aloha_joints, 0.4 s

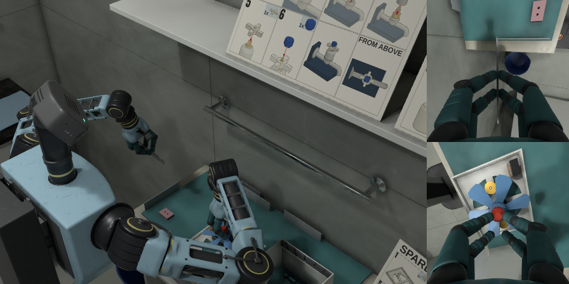R joints 58 47 -62 116 -108 102 -102, 417 -168 107, 0 0 -100, 96 -28 0, 13, tips 18 -14 131, 19 15 131, -19 14 131, -19 -14 131. L joints 55 63 -49 129 68 -96 56, 447 234 181, 33 -1 -94, -94 1 -33, 0, tips 19 6 131, 19 -7 130, -19 -7 131, -19 7 131. Torso joints 683. Camera -334 -983 1264, 53 60 -60, 72 -69 -5
[0.969, 1.108, -0.856, 2.250, 1.178, -1.667, 0.969, 0.00, 0.019, 0.006, 0.131, 0.019, -0.007, 0.130, -0.019, -0.007, 0.131, -0.019, 0.007, 0.131, 1.004, 0.822, -1.076, 2.029, -1.889, 1.780, -1.776, 0.12, 0.018, -0.014, 0.131, 0.019, 0.015, 0.131, -0.019, 0.014, 0.131, -0.019, -0.014, 0.131, 0.683]

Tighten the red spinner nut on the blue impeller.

[0.969, 1.106, -0.857, 2.247, 1.178, -1.667, 0.968, 0.00, 0.019, -0.005, 0.125, 0.019, 0.014, 0.118, -0.019, 0.017, 0.116, -0.019, -0.016, 0.117, 0.960, 0.791, -1.058, 2.070, -1.924, 1.804, -0.721, 0.11, 0.018, -0.014, 0.131, 0.019, 0.014, 0.130, -0.019, 0.015, 0.131, -0.019, -0.014, 0.131, 0.683]
